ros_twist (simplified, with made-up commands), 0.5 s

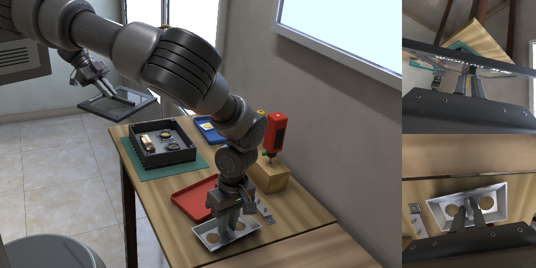R 313 -630 14, 0 0 -100, -98 18 0, 18. L 390 -8 122, 21 -79 -58, 96 27 -1, 11. Base. Camera -219 -1026 658, 63 59 -50, 71 -70 6

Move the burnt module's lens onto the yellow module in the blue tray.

right_twist: {linear: {x: -0.001, y: 0.000, z: 0.019}, angular: {x: 0.00, y: 0.00, z: 0.00}}
right_gripper: {position: 0.022}
left_twist: {linear: {x: 0.000, y: 0.000, z: 0.000}, angular: {x: 0.00, y: 0.00, z: 0.00}}
left_gripper: {position: 0.000}
cmd_vel: {linear: {x: 0.000, y: 0.000}, angular: {z: 0.000}}
